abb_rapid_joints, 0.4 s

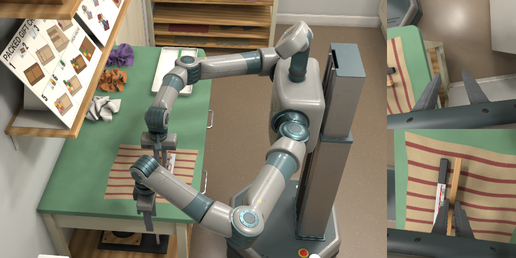R joints 94 -15 -85 68 -88 96 -6, 550 232 845, 0 -1 -100, 100 0 0, 13. L joints 99 72 -83 99 95 -105 27, 538 520 892, 0 0 -100, 1 100 0, 50. Torso joints 525. Base. Camera 284 1427 2195, 8 -72 -69, -100 -10 -2
T_ROB_R: MoveAbsJ [94.2,-14.7,-84.6,68.4,-88.0,95.6,-6.4], vmax, fine, tool0;
T_ROB_R: g_MoveTo 13.2;
T_ROB_L: MoveAbsJ [98.5,72.0,-83.0,98.7,94.6,-104.5,27.0], vmax, fine, tool0;
T_ROB_L: g_MoveTo 50.1;
Set_torso [524.6];
Set_base [0.0,0.0,0.0];

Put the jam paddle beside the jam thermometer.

T_ROB_R: MoveAbsJ [93.7,-15.6,-85.0,67.4,-88.6,94.9,-6.7], vmax, fine, tool0;
T_ROB_R: g_MoveTo 9.5;
